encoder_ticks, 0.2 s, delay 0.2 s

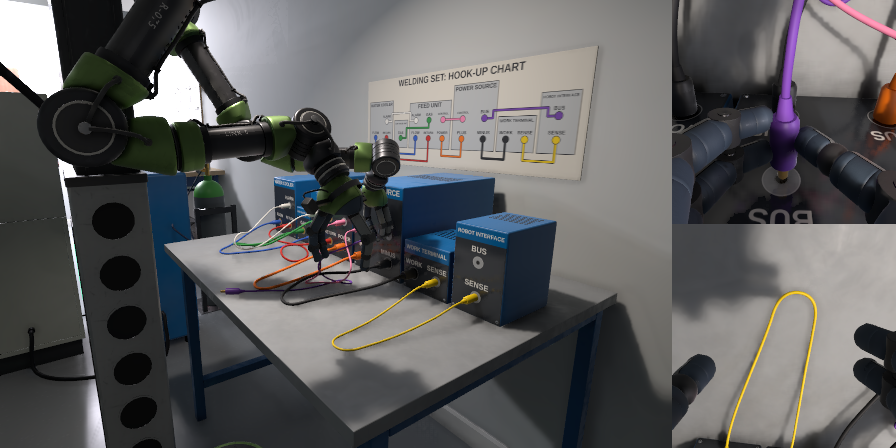R joints 2 -43 137 -37 -78 -106, 231 -290 1001, 6 2 -100, -30 95 0, 85, tips 0 -51 145, 12 50 146, -12 50 147. L joints -37 24 65 -38 -105 -57, 539 -28 944, 16 0 -99, 5 100 0, 11, tips 0 14 144, 12 -15 146, -12 -13 146. Torso joints 794. Base. Camera -178 -875 1230, 55 81 -22, 83 -56 0
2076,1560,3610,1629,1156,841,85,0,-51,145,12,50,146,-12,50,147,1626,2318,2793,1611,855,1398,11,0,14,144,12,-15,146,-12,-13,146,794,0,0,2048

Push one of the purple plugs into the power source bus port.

2076,1561,3610,1629,1155,841,85,0,-52,145,12,50,146,-12,50,146,1640,2350,2744,1607,881,1396,0,0,-8,133,12,5,136,-12,10,135,794,0,0,2048
